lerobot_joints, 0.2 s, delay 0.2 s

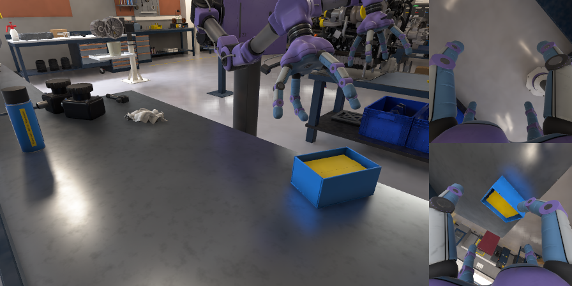R joints 58 -9 61 24 -101 -56, 887 -161 1097, 58 2 -81, -3 100 0, 195, tips 0 -110 179, 63 0 179, 0 110 179, -109 0 179. L joints 7 101 133 -122 95 -45, 460 412 1132, 30 11 -95, 49 -87 5, 195, tips 0 110 179, 110 0 179, 0 -110 179, -110 0 179. Camera 1434 -569 1308, -87 23 -43, 26 97 -1
{"right_j1.pos": 58.0, "right_j2.pos": -8.9, "right_j3.pos": 60.9, "right_j4.pos": 23.6, "right_j5.pos": -100.5, "right_j6.pos": -56.2, "right_grip.pos": 100, "right_thumb_x.pos": 0.0, "right_thumb_y.pos": -109.8, "right_thumb_z.pos": 178.8, "right_index_x.pos": 62.6, "right_index_y.pos": 0.0, "right_index_z.pos": 178.9, "right_middle_x.pos": -0.2, "right_middle_y.pos": 109.6, "right_middle_z.pos": 179.2, "right_ring_x.pos": -109.5, "right_ring_y.pos": 0.0, "right_ring_z.pos": 178.9, "left_j1.pos": 7.3, "left_j2.pos": 101.1, "left_j3.pos": 132.8, "left_j4.pos": -122.1, "left_j5.pos": 95.1, "left_j6.pos": -45.1, "left_grip.pos": 100, "left_thumb_x.pos": 0.0, "left_thumb_y.pos": 109.8, "left_thumb_z.pos": 178.8, "left_index_x.pos": 109.9, "left_index_y.pos": 0.0, "left_index_z.pos": 178.8, "left_middle_x.pos": 0.0, "left_middle_y.pos": -109.9, "left_middle_z.pos": 178.8, "left_ring_x.pos": -109.9, "left_ring_y.pos": 0.0, "left_ring_z.pos": 178.8}

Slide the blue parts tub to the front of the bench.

{"done": true}
